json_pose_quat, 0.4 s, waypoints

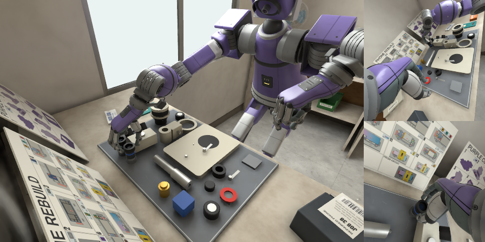R 705 -135 77, 0 0 -100, 97 -26 0, 41, tips 15 18 124, 24 75 126, 7 75 125, -10 40 64. L 446 240 216, 0 0 -100, -76 65 0, 12, tips 15 -28 125, 15 -66 126, 7 -44 74, -10 -40 66. Base. Camera 932 361 514, -58 -60 -55, -72 69 -1
{"right": {"position": [0.705, -0.135, 0.077], "rotation": [0.002, -0.793, -0.609, -0.001], "gripper": 0.041, "thumb": [0.015, 0.018, 0.124], "index": [0.024, 0.075, 0.126], "middle": [0.007, 0.075, 0.125], "ring": [-0.010, 0.040, 0.064]}, "left": {"position": [0.446, 0.240, 0.216], "rotation": [0.002, 0.420, -0.908, -0.001], "gripper": 0.012, "thumb": [0.015, -0.028, 0.125], "index": [0.015, -0.066, 0.126], "middle": [0.007, -0.044, 0.074], "ring": [-0.010, -0.040, 0.066]}, "base": [0.000, 0.000, 0.000]}

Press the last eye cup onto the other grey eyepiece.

{"right": {"position": [0.704, -0.133, 0.091], "rotation": [0.002, -0.791, -0.612, 0.000], "ring": [-0.010, 0.040, 0.066]}, "left": {"position": [0.445, 0.241, 0.216], "rotation": [0.001, 0.417, -0.909, 0.000], "thumb": [0.016, -0.028, 0.125], "middle": [0.007, -0.044, 0.073]}}
